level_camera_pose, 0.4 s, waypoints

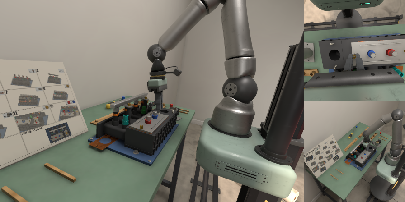R 56 187 622, 18 98 -8, -38 -1 -93, 9. Base. Camera 311, 3 26 97, 99 -12 0
R514547405518598492462499407009 B500500500

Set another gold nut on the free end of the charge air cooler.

R514549405511599496462500407000
